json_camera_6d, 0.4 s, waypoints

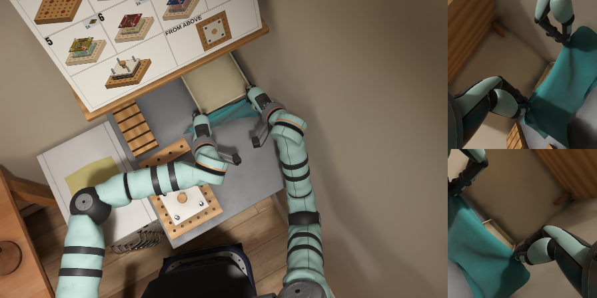R 72 -143 1067, -18 -10 98, -44 -88 -17, 0, tips 12 37 105, 17 37 104, 7 43 106. L -67 -70 1051, -18 -11 98, 16 98 14, 0, tips 11 -36 104, 18 -37 104, 2 -40 105. Base. Camera 1147, 1 -22 -97
{"right": {"position": [0.072, -0.143, 1.067], "rotation": [-0.881, 0.457, -0.118, -0.436, -0.884, -0.172], "gripper": 0.000, "thumb": [0.012, 0.037, 0.105], "index": [0.017, 0.037, 0.104], "middle": [0.007, 0.043, 0.106]}, "left": {"position": [-0.067, -0.070, 1.051], "rotation": [0.970, -0.181, 0.161, 0.159, 0.977, 0.140], "gripper": 0.000, "thumb": [0.011, -0.036, 0.104], "index": [0.018, -0.037, 0.104], "middle": [0.002, -0.040, 0.105]}, "base": [0.000, 0.000, 0.000]}

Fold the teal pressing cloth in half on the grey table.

{"right": {"position": [0.064, -0.156, 1.070], "rotation": [-0.880, 0.462, -0.114, -0.430, -0.874, -0.224], "gripper": 0.000, "thumb": [0.016, 0.064, 0.090], "index": [0.015, 0.021, 0.095], "middle": [0.004, 0.032, 0.100]}, "left": {"position": [-0.074, -0.082, 1.052], "rotation": [0.966, -0.192, 0.172, 0.159, 0.970, 0.184], "gripper": 0.000, "thumb": [0.016, -0.060, 0.091], "index": [0.015, -0.022, 0.095], "middle": [0.005, -0.030, 0.100]}, "base": [0.000, 0.000, 0.000]}
